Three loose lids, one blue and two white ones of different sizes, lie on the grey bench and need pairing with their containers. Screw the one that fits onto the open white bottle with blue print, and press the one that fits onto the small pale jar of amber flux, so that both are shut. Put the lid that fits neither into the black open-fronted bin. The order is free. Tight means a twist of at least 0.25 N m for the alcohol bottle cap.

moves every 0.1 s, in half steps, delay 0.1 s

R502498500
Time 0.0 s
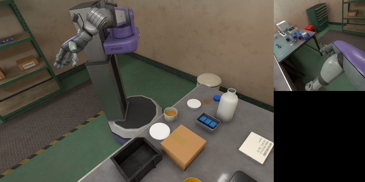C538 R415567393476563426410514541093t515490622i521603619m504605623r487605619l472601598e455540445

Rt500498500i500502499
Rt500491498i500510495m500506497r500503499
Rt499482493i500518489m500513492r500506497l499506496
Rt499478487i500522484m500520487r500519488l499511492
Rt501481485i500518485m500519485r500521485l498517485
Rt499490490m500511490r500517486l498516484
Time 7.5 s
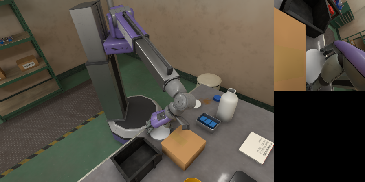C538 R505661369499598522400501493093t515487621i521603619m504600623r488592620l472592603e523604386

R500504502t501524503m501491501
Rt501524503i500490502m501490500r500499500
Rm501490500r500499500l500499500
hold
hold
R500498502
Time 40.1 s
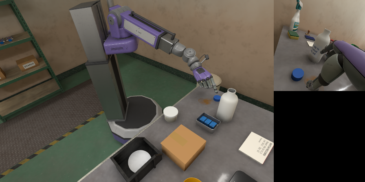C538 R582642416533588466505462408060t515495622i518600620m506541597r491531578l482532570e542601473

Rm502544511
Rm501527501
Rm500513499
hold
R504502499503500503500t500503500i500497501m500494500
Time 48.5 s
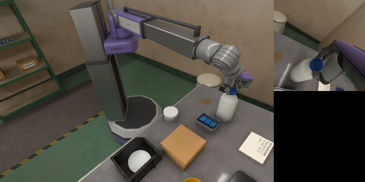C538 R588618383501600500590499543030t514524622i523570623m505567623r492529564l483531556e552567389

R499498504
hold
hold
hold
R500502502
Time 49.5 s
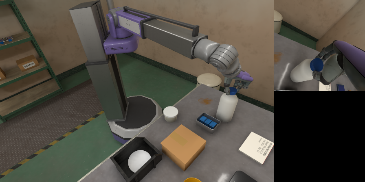C538 R588619383500600500594500533029t511523622i523569622m505567623r492529564l483531556e551568391

R498514500500608500500t507530489i499487497
R498514500500618500500
R498512501500622500500
R498514501502620500500
R498514501502618500500
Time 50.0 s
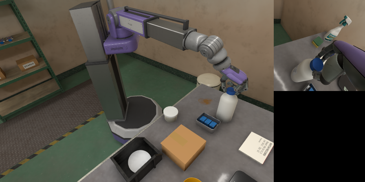C538 R588619383500600501583500445029t513524622i524569622m506567623r492529564l483531556e548568413

R500514502500618500500
R500514502500620500500
R500514502500620498500
R500512500500622498500
R502514500500620500500
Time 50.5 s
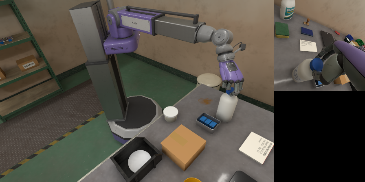C538 R587619383504600501498501400029t513523622i524569622m506567622r492529564l483531556e563568428

R502514500502620500500
R502514500502622500500
R502514500502596500500
R500512498501552502500
R500512498
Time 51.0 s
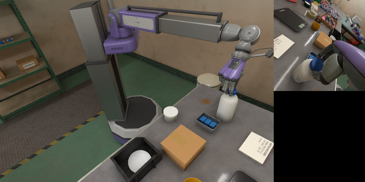C538 R588619383505600497420502440029t513523622i524568622m506566622r492529564l483531556e586568422

hold
hold
R500510498t504524492i498490498m500489496
R500506500t501508498i499497499m500496499r500500499
R500502500t500499500i500501500m500501500r500499500
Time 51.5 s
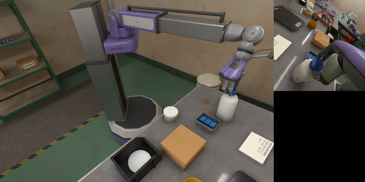C538 R588619383504600497418501442030t513523622i524569622m506567622r492529564l483531556e588568421

R500500500r499500500
Ri500501500m500501500r500500499
R500498500500498500500t501500500i500501500m500501500r500501500
R502492500503486503500t500498500i500503500m500503500
R504488499504466507500t501494500i500508501m500509500r500500503l500499504
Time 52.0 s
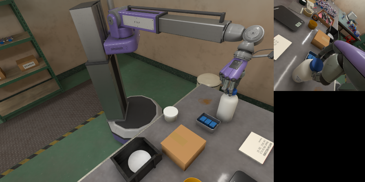C538 R588619383504600498419502442035t513520622i524571622m505569622r492529565l483531556e588568421

R502490499503432507500t501495500i500509501m501512500r499501505l499500505
R500494500501402502500t501497500i500506500r499501506l499500510
R498498501500386500500t501500500m501503500l500500506
R498498501499382498500i500499500m500499500r500501503l500500503
R498498501499382498500r500501503l500500504
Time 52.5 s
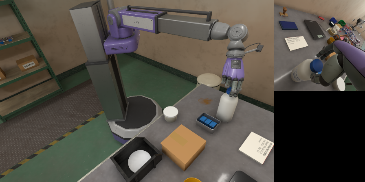C538 R589618383499600501476501403049t514516622i524579623m506580623r491530572l482531564e577566427

R498496501499382496500r500501503l500500504
R498498501499382496500r500501503
R496498499499382496500r500501503l500501502
R496498499499382496500l500501502
R498496500501382496500
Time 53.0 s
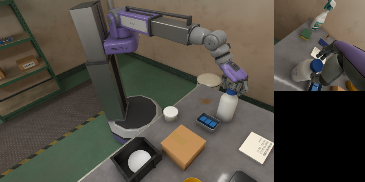C538 R589618383499600501569501428047t515516622i524578623m506579623r492531577l482531568e554567422

R498496500501382496500l500501502
R498496500501382496500
R498498500501382496500
R500498500502388499500
R498496500502424499500
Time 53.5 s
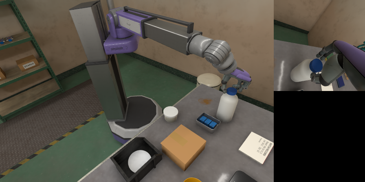C538 R589618383500600499598500519047t515516622i524578623m506579623r492532578l482532570e548567399

hold
hold
hold
R500498502502500500500
hold
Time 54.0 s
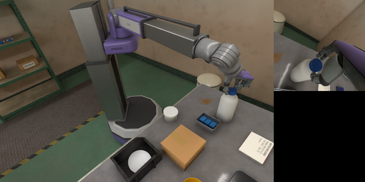C538 R588618383500600500591500541047t515516622i524578623m506579623r492532578l482532570e551567390

hold
R499502504t500503500i500495500m500497500
R501504504t500504500i500493500m500496500
Ri500493500m500496500
R500500502t500503500i500493500m500496500
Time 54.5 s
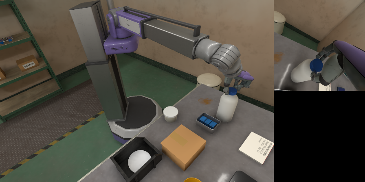C538 R589618383500600501591499541041t515519622i524573623m506576623r492532578l482532570e552567390

Rt500503500i500493500m500496500
Rt500504500i500493499m500496500
Rt500499500i500498499m500496500
Rm500496500
Rm500496501
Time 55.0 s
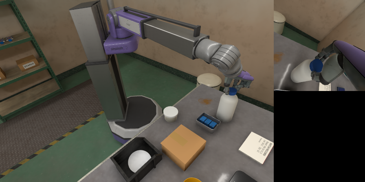C538 R589619383500600501591499541034t515520622i524568623m506570623r492532578l482532570e552568390

Ri499500500m500496500
Rt500502500i499501500m501500500
Rt501515497i499495499m500495498r500499498l501500499
Rt503526492i499489497m500489495r500499496l502499496
Rt502524493i499488498
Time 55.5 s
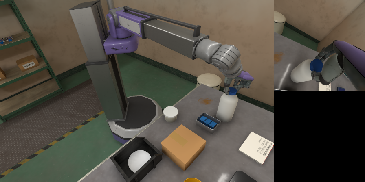C538 R589619383500600501591500541032t515522622i524569623m506568623r492531577l482532570e552568390

Rt502523493i498487497m499487495r500499496l502499496
Rt502523493m499486495r500499496l502499496
Rt502524492i498487497r500499496l501499496
R500502502t503526492i498487497r500499496l501499496
R500510502t503526491r500499496l501500497
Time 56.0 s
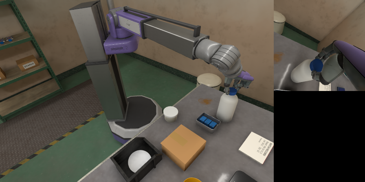C538 R589619383500600501591499541030t515522622i524567623m506567623r492530572l484530563e552568390

R500518502500510500500t503527491i498486497m500486495r500499496l501500497
R498520501500524500500t503530489i498484496m499484494r500499496
R498518500500548502500t504531488i498483495m499483493r500499496
R498518500500572502500t505532488i498484496r500500496l500501499
R498516500500588502500t505532488m500484494r500500496
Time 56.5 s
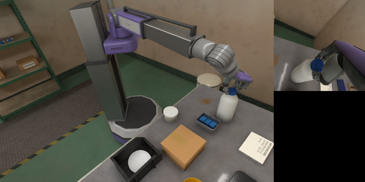C538 R589619383500600500598500520029t514523621i524567623m505567622r492528567l484530559e550569393

R498516500500594500500l500501499
R498518500500596500500
R498518500502596500500
R498518500502596500500
R498518500502596500500
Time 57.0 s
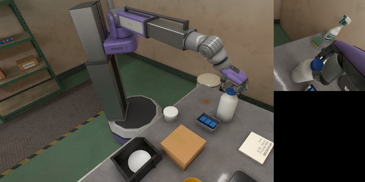C538 R588619383501600502583500445029t514523621i525568623m506568623r492529565l483531557e548568413

R498516501500578502500
R500516502500542502500
hold
hold
R498516500
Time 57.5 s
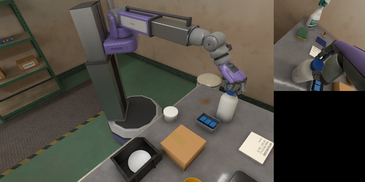C538 R588619383502600501553500415029t514523621i525567623m506568623r492529565l483531557e554568423

R498516500502502500500
R501520502503510497500
R503520503503518495500
R503522503503526497500
R504522501504534499500
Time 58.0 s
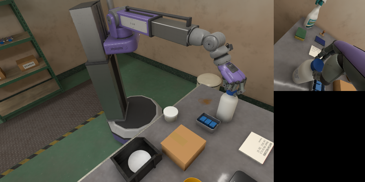C538 R589620383505600501547499412029t512523621i525567623m506568623r492529565l483531557e554569424

R504520501504538501500
R504520501504538501500
R503522503504538501500
R504522501504540501500
R504522501503540503500
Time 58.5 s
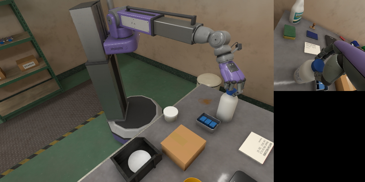C538 R589620383506600502518500402028t507524620i525566623m506569623r492529565l483531557e560569427

R506522501503540503500
R504520501504540501500
R504522501506540501500
R504522501506538501500
R504520501504540501500t515530490m499481493r499500498
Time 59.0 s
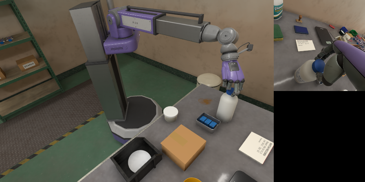C538 R590620383506600501487502401027t502525620i525564622m507570623r492529565l483531557e569569428

R503522503504540501500
R506522501504542501500
R506520501506542501500
R506520499506542499500
R504520499504540499500
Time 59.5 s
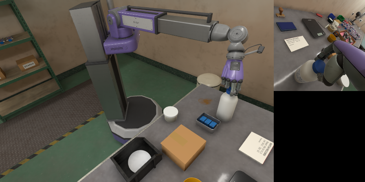C538 R590620383505600501456503410026t498524619i524562622m508569622r492529565l483531557e578568426

R504522499504538501500
R504520499504526501500
hold
R502520500
hold
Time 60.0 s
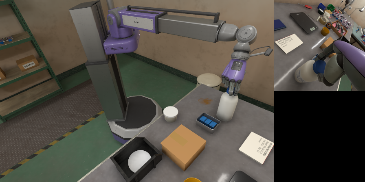C538 R590620382505600501439504421025t497524619i524561622m508569622r492529565l483531557e584568423

hold
R502516500t511516497i499495498m498491497r500500499
R502510500t500501500i500501500m500501500r500501500l499500500
R502506500t500499500r499500500l499500500
R500502502r499500500l501500500
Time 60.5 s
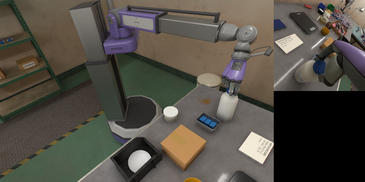C538 R591620382505600501439504421027t494523618i524561622m508570622r492529565l482531556e584568423

R500498502t502499500i500501500m500501500r500499500l501500500
Rt502499500i500501500
R497498503t503495500i500506500m500505500l500500501
R493498504t510493502i500514501m499509500r500500503l500500506
R492498506t513492503i500516501m499513500r500502509l500499507
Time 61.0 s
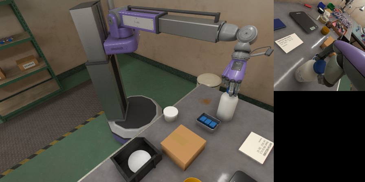C538 R591620383506600502439505421035t497520619i524566622m508574622r492528565l483531557e584568423

R493494504t513491503i499516501m499512501l500501507
R495472505t510491501i499513500m499511500r500501505
R495450505t506490500i499512499m499510500r500502505l500502507
R489434512t504492500i500509499l500501506
R483430519l500501506
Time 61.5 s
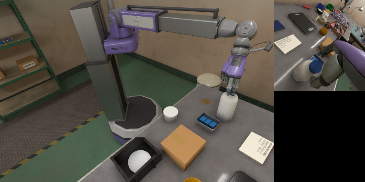C538 R589614384506600502438505421069t513506621i523589623m507592623r492530576l482532567e582564424

R480440524m500500501l500501502
R480452522m500499500l500501502
R486472515
Rl500500501
hold
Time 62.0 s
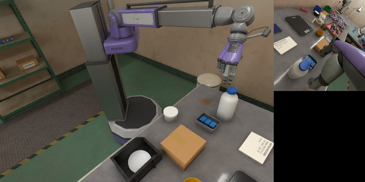C538 R585602388506600502438505421075t515503622i524592622m506593623r492532578l482532570e578553429

hold
hold
hold
hold
hold
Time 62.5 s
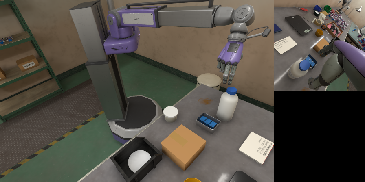C538 R585603388506600502438505421075t515503622i524592622m506593623r492532578l482532570e578552429

hold
hold
hold
hold
hold
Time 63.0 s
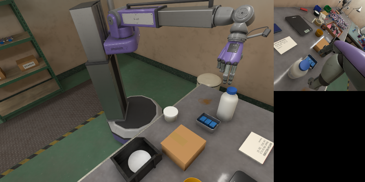C538 R585603388506600502438505421075t515503622i524592622m506593623r492532578l482532570e578552429

done
